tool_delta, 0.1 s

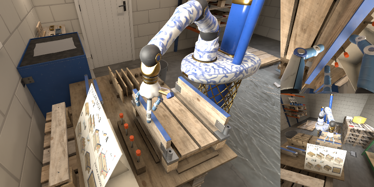R 23 482 519, -1 100 -1, -92 -1 -39, 83, tips 0 -17 147, 57 33 147, -57 33 147. Base. Camera 823, -3 60 80, 100 4 0

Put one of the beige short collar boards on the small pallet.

R500500475500500500501t500500500i500500500m500500500
